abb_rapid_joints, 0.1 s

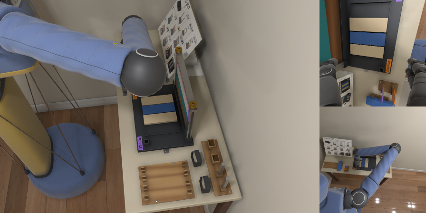R joints 93 40 -119 128 -67 -27 -1, 590 -191 991, 21 -3 -98, -98 7 -21, 152, tips 0 -105 169, 15 102 171, -15 103 171. Torso joints 905. Base. Camera 455 -1074 2066, 13 57 -81, 97 -22 0
MoveAbsJ [92.9,39.9,-118.9,128.0,-67.4,-26.7,-1.2], vmax, fine, tool0;
g_MoveTo 152.3;
Set_thumb [0.0,-104.6,169.3];
Set_index [15.2,102.4,170.8];
Set_middle [-15.2,102.8,170.8];
Set_torso [905.3];
Set_base [0.0,0.0,0.0];

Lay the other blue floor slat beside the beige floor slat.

MoveAbsJ [92.0,32.0,-117.0,125.5,-69.3,-22.3,5.6], vmax, fine, tool0;
Set_thumb [0.0,-104.5,169.3];
Set_index [15.2,102.4,170.7];
Set_middle [-15.2,102.6,170.9];
Set_torso [908.4];
